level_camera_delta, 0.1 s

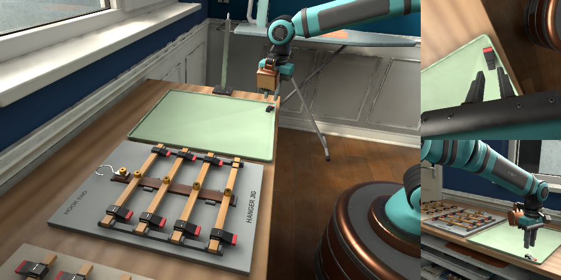R 236 401 917, 0 100 0, 88 0 -47, 25. Base. Camera 467, 2 55 84, 100 -4 0

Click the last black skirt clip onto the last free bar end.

R501504502500501500500 B500500500
